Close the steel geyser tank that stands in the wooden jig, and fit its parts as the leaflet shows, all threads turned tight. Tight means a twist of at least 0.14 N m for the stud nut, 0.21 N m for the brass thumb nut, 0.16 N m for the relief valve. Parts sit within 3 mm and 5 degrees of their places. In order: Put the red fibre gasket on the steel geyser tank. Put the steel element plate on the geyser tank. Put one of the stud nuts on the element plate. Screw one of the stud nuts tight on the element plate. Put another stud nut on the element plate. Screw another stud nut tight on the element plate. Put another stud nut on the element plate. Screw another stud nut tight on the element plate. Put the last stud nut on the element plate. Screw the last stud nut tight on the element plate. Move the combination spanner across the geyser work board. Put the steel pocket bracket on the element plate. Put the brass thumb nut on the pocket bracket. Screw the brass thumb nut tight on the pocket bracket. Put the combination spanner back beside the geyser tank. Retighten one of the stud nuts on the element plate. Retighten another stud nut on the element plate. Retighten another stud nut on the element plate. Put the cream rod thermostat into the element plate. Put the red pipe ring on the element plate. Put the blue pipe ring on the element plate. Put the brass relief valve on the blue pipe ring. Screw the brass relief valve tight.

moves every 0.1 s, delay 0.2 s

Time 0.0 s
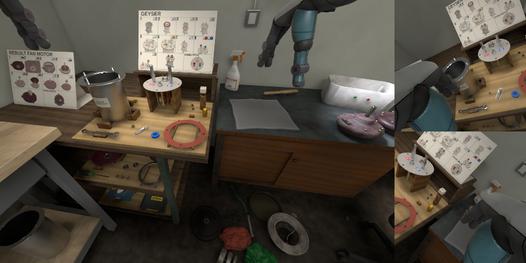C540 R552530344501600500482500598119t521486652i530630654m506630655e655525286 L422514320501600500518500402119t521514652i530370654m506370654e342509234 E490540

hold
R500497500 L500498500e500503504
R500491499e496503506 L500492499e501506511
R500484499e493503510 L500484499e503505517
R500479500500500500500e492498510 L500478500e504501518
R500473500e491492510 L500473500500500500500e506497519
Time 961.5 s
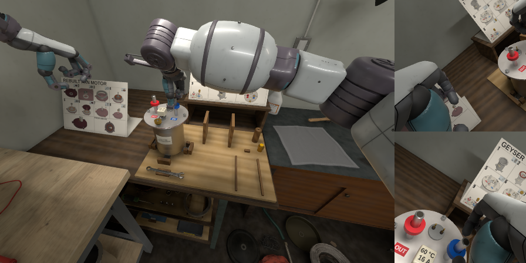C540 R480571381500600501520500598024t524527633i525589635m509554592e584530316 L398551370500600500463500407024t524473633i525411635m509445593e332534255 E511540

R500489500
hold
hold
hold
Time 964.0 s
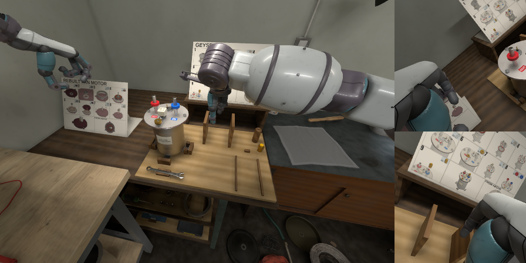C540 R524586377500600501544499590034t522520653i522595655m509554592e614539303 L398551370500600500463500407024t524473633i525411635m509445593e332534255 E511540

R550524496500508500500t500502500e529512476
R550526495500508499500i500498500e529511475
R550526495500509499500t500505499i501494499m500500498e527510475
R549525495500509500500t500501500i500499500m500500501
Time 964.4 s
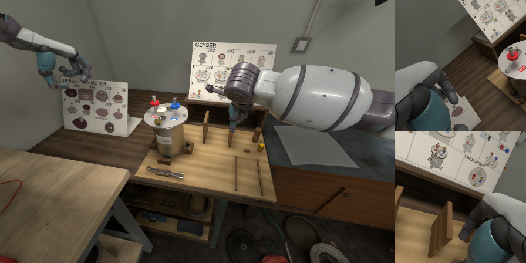C540 R548599374500600500556500583026t522525653i522590655m509554592e631546290 L398551370500600500463500407024t524473633i525411635m509445593e332534255 E511540

R548526496500509500500i500501500m500500501
R546526496500509499500
R540525496499508499500e516508481
R533523497500506500500e512506484
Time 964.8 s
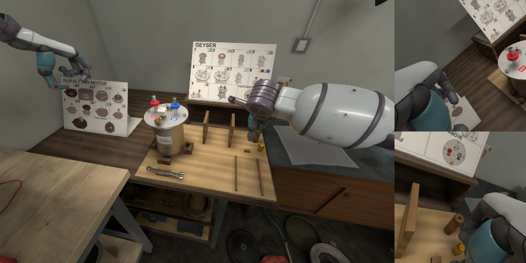C540 R568610372500600500566500575025t521526653i522589654m509554593e640551280 L398551370500600500463500407024t524473633i525411635m509445593e331534255 E511540

R523521498500503500500e509507487
R515519498e506507491
R507512499
hold
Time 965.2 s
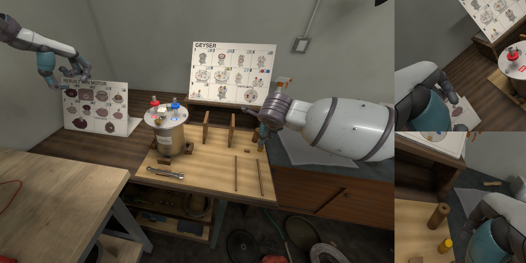C540 R578618371500600499570500571025t521526653i522589654m509554593e644554275 L398551370500600500463500407024t524473633i525411635m509445593e332534255 E511540

hold
hold
R500504509
R500509517
R500516517
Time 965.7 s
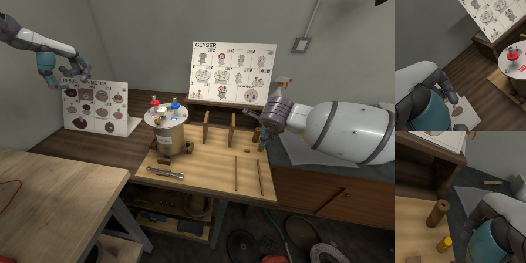C540 R579620371500600500570500571025t521526653i522589654m509554593e644555275 L398551370500600500463500407024t524473633i525411635m509445593e332534255 E511540

R500520512501500500500
R500521506e496507503
R500519501
R500511500
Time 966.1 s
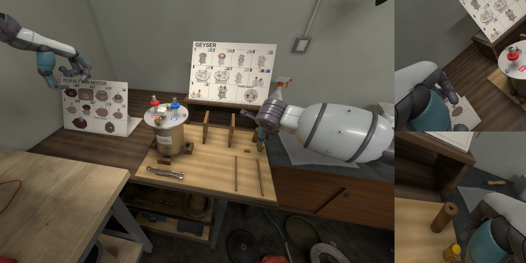C540 R579627377500600500570500571025t521526653i522589654m509554593e642558277 L398551370500600500463500407024t524473633i525411635m509445593e332534255 E511540

R500505500
hold
hold
Rt500502500
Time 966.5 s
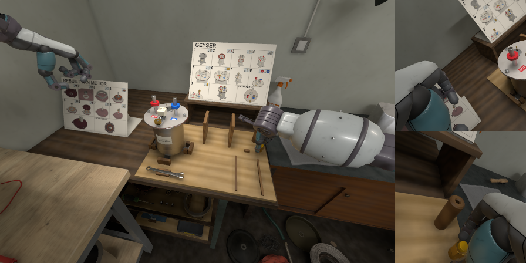C540 R579631378500600500570500571025t521526653i522589654m509554593e641560277 L398551370500600500463500407024t524473633i525411635m509445593e332534255 E511540

Rt500505500i500496500
Rt500505500
Rt500504500
Rt500504500i501496500
Rt500504500
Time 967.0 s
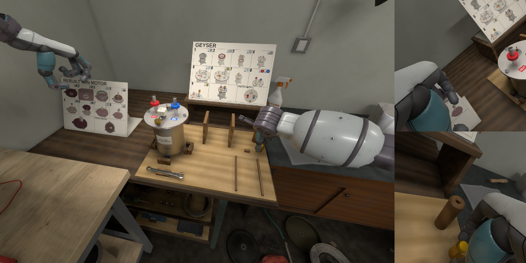C540 R579631378500600500570500571019t522531653i522586654m509554593e641560277 L398551370500600500463500407024t524473633i525411635m509445593e332534255 E511540

Rt499504500i500497500
Rt500504500i500497500
Rt500504500i500497500
Rt500504500i500496500
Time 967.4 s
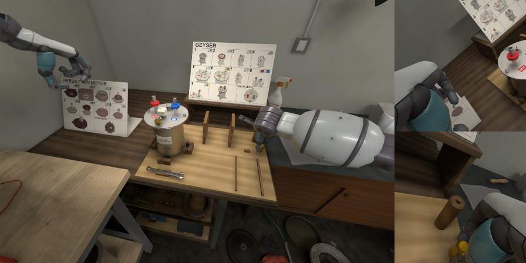C540 R579631378500600500570500571011t521536653i523582655m509554593e641560277 L398551370500600500463500407024t524473633i525411635m509445593e332534255 E511540

Rt500501500i500499500
Rt500505499i500495499m500500498
Rt501509497i502491497m500499496
R500500500t501511497i502490497
Rt501512497i502489497m500500496
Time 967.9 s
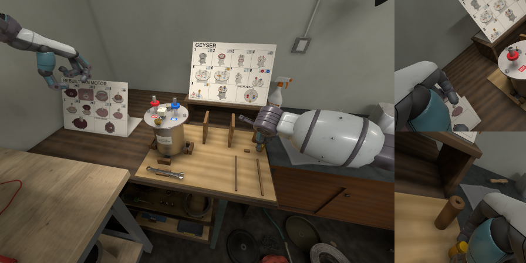C540 R579631378500600500570500571009t522538653i523580655m509554592e641560277 L398551370500600500463500407024t524473633i525411635m509445593e332534255 E511540

Rm500500496
Rm500500496
Rt501511497m500500496
hold
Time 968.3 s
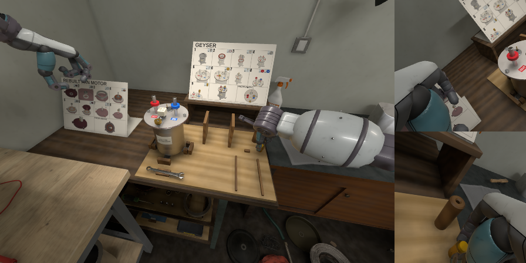C540 R579631378500600500570500571007t522539653i524580654m509554586e641560277 L398551370500600500463500407024t524473633i525411635m509445593e332534255 E511540

R500498500m500500496
R499487500
R498474500
R494461500m500501498e500482504
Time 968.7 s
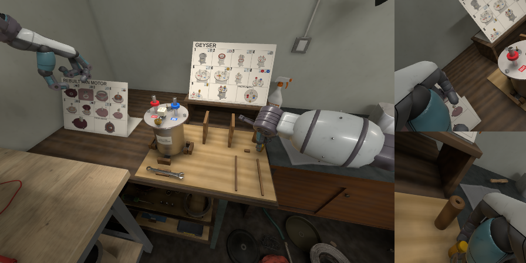C540 R579631378500600500570500571007t522539653i524580654m509554582e641559277 L398551370500600500463500407024t524473633i525411635m509445593e332534255 E511540

R488455499e498479507
R479452500500497500500e494477511
R471454501499495500500m500501499
R463459502499493500500
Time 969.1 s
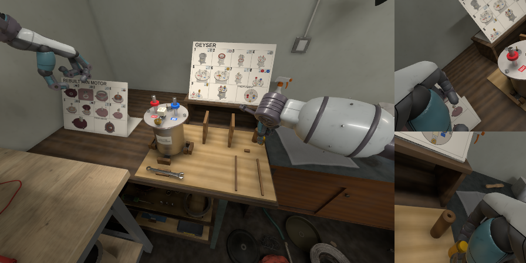C540 R576614378500600501570499571008t522539653i524580654m509555579e641551280 L398551370500600500463500407024t524473633i525411635m509445593e331534255 E511540

R458465501499492500500
R455469501500492500500e480485521
R453471501500492500500e479484521
R452472502500492500500e475485523
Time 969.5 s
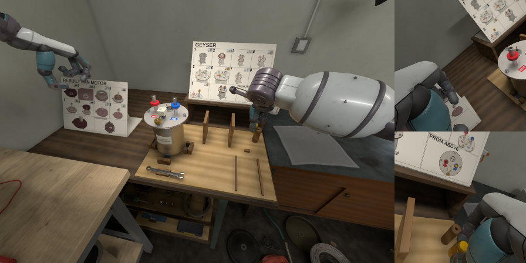C540 R560597378500600500562500578008t522539653i524580654m509556578e634544287 L398551370500600500463500407024t524473633i525411635m509445593e332534255 E511540

R452473501499492500500e473487523
R453472501500492500500e472486522
R453472501500492501500e473486520
R453472501500492501500e471486520
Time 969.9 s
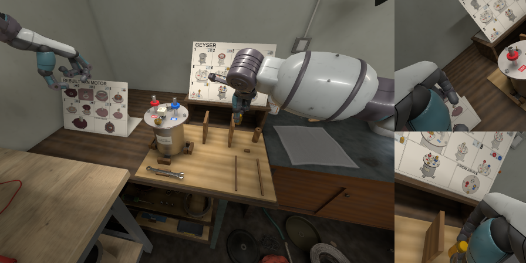C540 R540586379500600500553500585008t522539653i524580654m509556578e623538297 L398551370500600500463500407024t524473633i525411635m509445593e332534255 E511540

R452471502500492500500e470483519
R452472501500492500500e469484518
R452472501500492500500e468485517
R453473501500492500500e466484516
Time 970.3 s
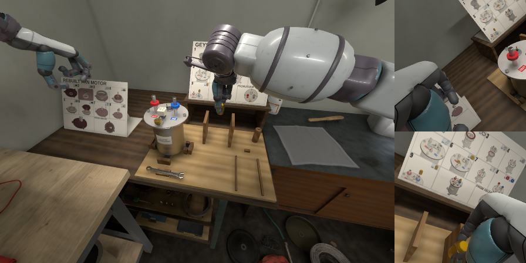C540 R522575379500600500544500590008t522539653i524580654m509556578e613533303 L398551370499600500463500407024t524473633i525411635m509445593e332534255 E511540

R453471501500492501500e467484514
R454473501500492501500e466485513
R456477501500491500500e468486511
R459479501501491500500
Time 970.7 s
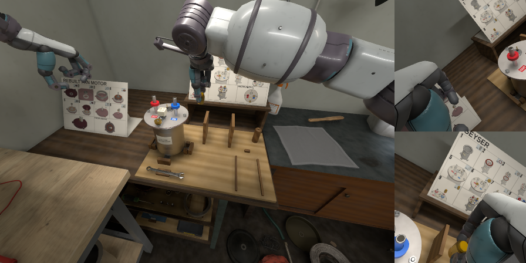C540 R502563380500600499533500595008t522539653i524580654m509556578e599527310 L398551370500600500463500407024t524473633i525411635m509445593e332534255 E511540

R464485500501493501500
R473493501500496501500
R481500501
R490503501
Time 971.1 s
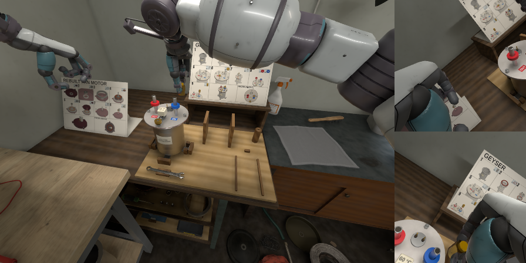C540 R483554380500600500521500598008t522539653i524580654m509556578e583522315 L398551370500600500463500407024t524473633i525411635m509445593e332534255 E511540

hold
hold
hold
hold
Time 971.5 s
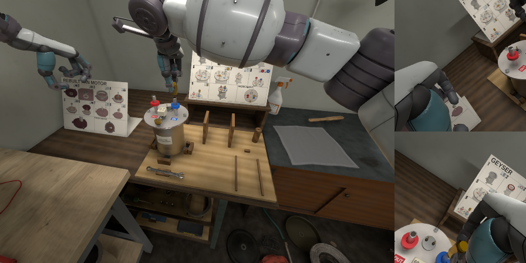C540 R479555380500600499520501598008t522539653i524580654m509556578e581522316 L398551370500600500463500407024t524473633i525411635m509445593e332534255 E511540

hold
R500502500
R500504499501500500500
R500505499
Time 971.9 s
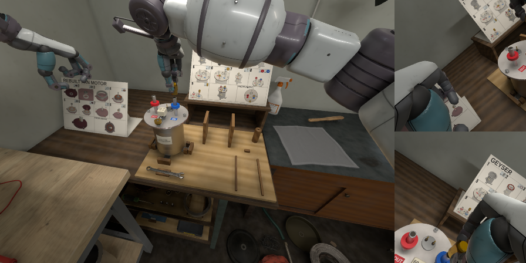C540 R479555380500600499520501598008t522539653i524580654m509556578e581522316 L398551370500600500463500407024t524473633i525411635m509445593e332534255 E511540

R500505499
R500505500
R500505500e500499500
R500505500
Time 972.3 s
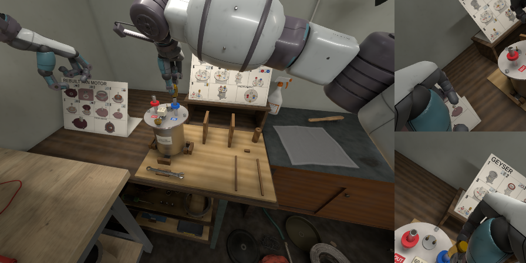C540 R479558380500600500520500598008t522539653i524580654m509556578e582524316 L398551370500600500463500407024t524473633i525411635m509445593e332534255 E511540

R500504500
R500503500
R500504500
R500505500
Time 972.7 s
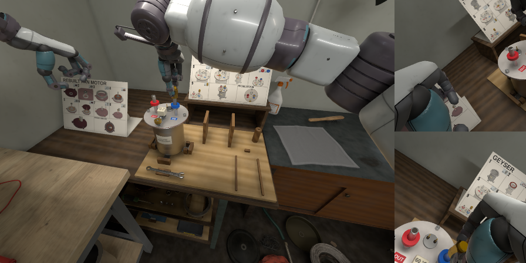C540 R479559380500600500520500598008t522539653i524580654m509556578e582524316 L398551370500600500463500407024t524473633i525411635m509445593e332534255 E511540

R500505500
R500506500
R500505499
R500499499
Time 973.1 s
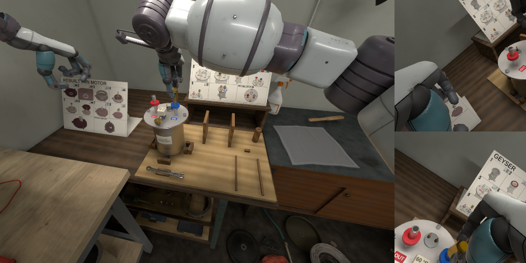C540 R479561380500600500520500598008t522539653i524580654m509556578e582525316 L398551370500600500463500407024t524473633i525411635m509445593e332534255 E511540

R501499499
hold
hold
hold
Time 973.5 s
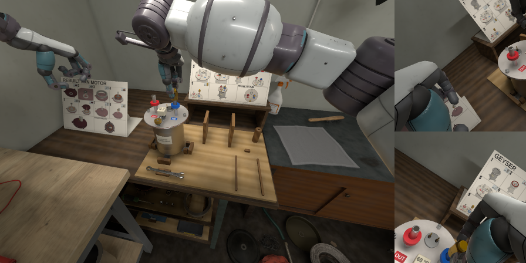C540 R479561380500600500520500598008t522540653i524580654m509556578e582525316 L398551370500600500463500407024t524473633i525411635m509445593e332534255 E511540

hold
R501500500
R500500500
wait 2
Rt501504499i501496499m500500501
Rt500496500i500504500m500500503
Rt498496500i502504500m500500504
Rt492498500i507502500
Rt486503500i513497500m500500503
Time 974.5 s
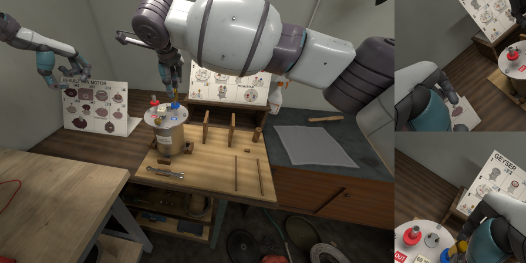C540 R479561380500600500520500598011t522538653i524582654m509555581e582525316 L398551370500600500463500407024t524473633i525411635m509445593e332534255 E511540

Rt484508500i514493500
Rt490509500i510492500m500500502
Rt498509499i502492499
Rt505510499i496491498m500500501
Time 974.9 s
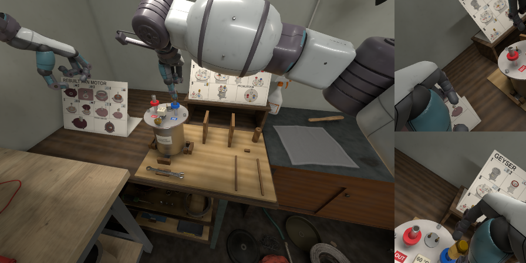C540 R479561380500600500520500598008t508539653i537580655m509555584e582525316 L398551370500600500463500407024t524473633i525411635m509445593e332534255 E511540

Rt508510499i494490498m500500501
Rt509506500i496494499
R500500501t509505500i496495499m500500501
Rt510505499i495495498
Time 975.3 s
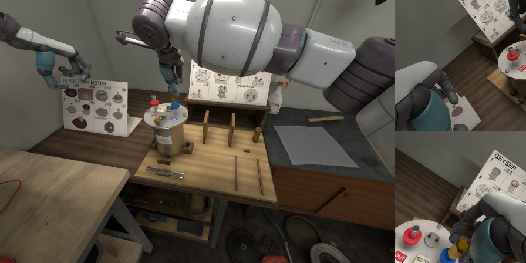C540 R479561380500600500520500598000t506547653i538573655m509555585e582525316 L398551370500600500463500407024t524473633i525411635m509445593e332534255 E511540

Rt510505498i494495497
Rt511505498i493495497m500500501
Rt513506497i493495497
Rt513508497i493494497
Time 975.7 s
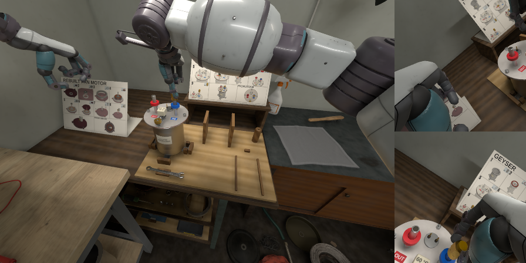C540 R479561380500600500520500598003t510543653i534576655m509555586e582525316 L398551370500600500463500407024t524473633i525411635m509445593e332534255 E511540

Rt512509497i495493498
Ri497492498
Rt505500500i498502500
Rt503497500i499504500
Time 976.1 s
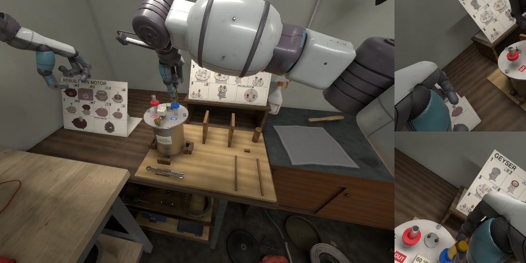C540 R479561380500600500520500598008t519539653i525579654m509555587e582525316 L398551370500600500463500407024t524473633i525411635m509445593e331534255 E511540

Rt501496500i499505500
Rt495497500i504502500
Rt487501500i511499500
Rt483507500i516494500
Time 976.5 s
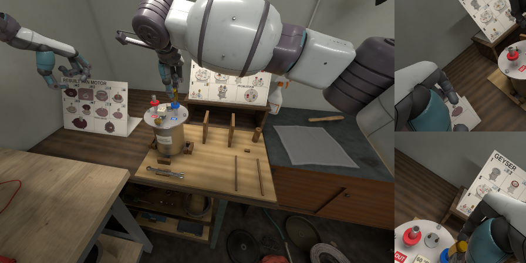C540 R479561380500600500520500598013t523536653i523584655m509555587e582525316 L398551370500600500463500407024t524473633i525411635m509445593e332534255 E511540

Rt485509500i514492500
Rt494509499i506491499
Rt503510499i498491499
Rt508510499i494490498
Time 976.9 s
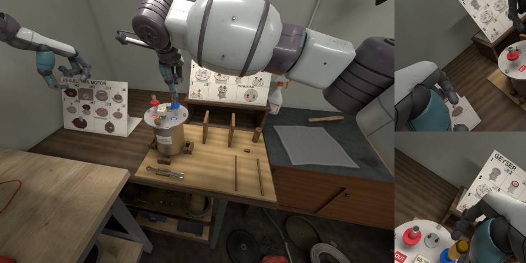C540 R479561380500600500520500598006t506541654i540579655m509555587e582525316 L398551370500600500463500407024t524473633i525411635m509445593e332534255 E511540

Rt509507500
Rt509506500i496495499
Rt510505499i496496498
Rt510505498i495496497
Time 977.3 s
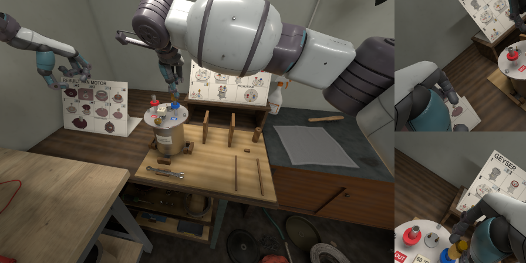C540 R479561380500600500520500598000t506546653i538572654m509555587e582525316 L398551370500600500463500407024t524473633i525411635m509445593e332534255 E511540

Rt511505498i494496497
Rt512506498i493495498
Rt513507497i493495498
Rt512508497i493493498
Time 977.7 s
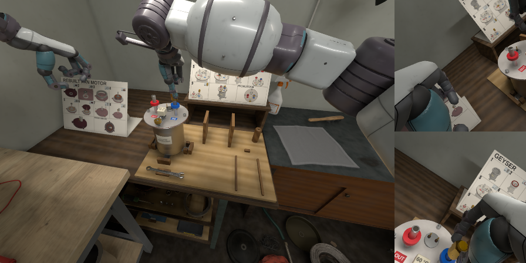C540 R479561380500600500520500598003t511543653i534576654m509555587e582525316 L398551370500600500463500407024t524473633i525411635m509445593e332534255 E511540

Rt511510497
Rt506501500i497501500
Rt503498500i499503500
Rt502496500i499505500
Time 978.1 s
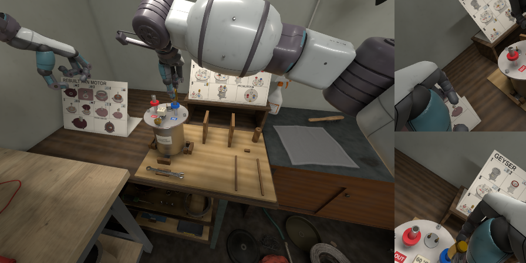C540 R479561380500600500520500598008t521539653i524579655m509555587e582525316 L398551370500600500463500407024t524473633i525411635m509445593e331534255 E511540

Rt498497500i502503500
Rt490500500i508500500
Rt484505500i515495500
Rt483509500i515492500
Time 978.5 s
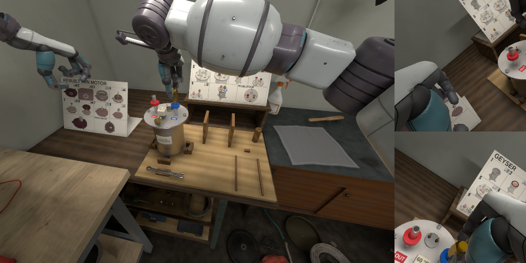C540 R479561380500600500520500598014t522535653i525584655m509555587e582525316 L398551370500600500463500407024t524473633i525411635m509445593e332534255 E511540

Rt490509499i509492499
Rt499510499i501492499
Rt507510499i496491498
Rt509509499i495491498
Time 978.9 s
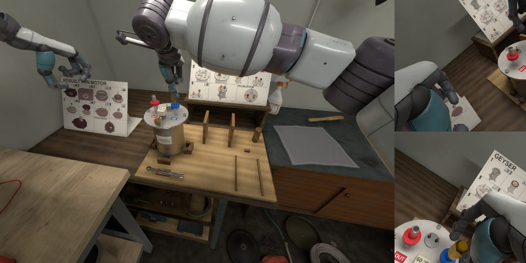C540 R479561380500600500520500598003t504543654i541577655m509555587e582525316 L398551370500600500463500407024t524473633i525411635m509445593e332534255 E511540

Rt509506500i496495499
Rt509505499i496496498
Rt510504499i495496498
Rt511505498i494496498
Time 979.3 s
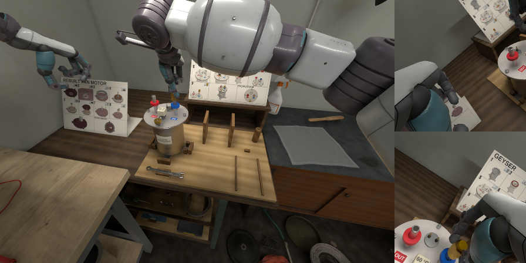C540 R479561380500600500520500598000t507546653i538573654m509555587e582525316 L398551370500600500463500407024t524473633i525411635m509445593e332534255 E511540

Rt512505498i493496498
Rt513506498i493495498
Rt513508497i493494497
Rt512509497i495493498
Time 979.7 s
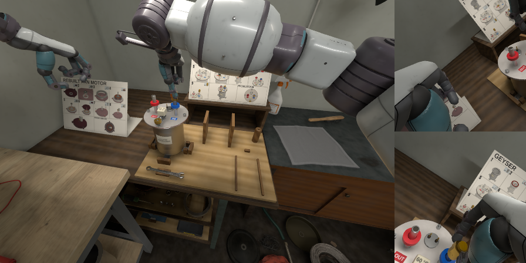C540 R479561380500600500520500598004t512542653i532576655m509555587e582525316 L398551370500600500463500407024t524473633i525411635m509445593e332534255 E511540

hold
Rt504499499i498502500
Rt502496500i498505500
Rt500496500i499504500
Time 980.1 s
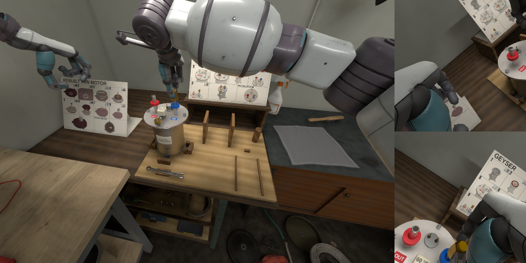C540 R479561380500600500520500598008t522539653i524580655m509555587e582525316 L398551370500600500463500407024t524473633i525411635m509445593e332534255 E511540

Rt494498500i506502500
Rt486503500i513497500
Rt483508500i517493500
Rt487510500i512491500
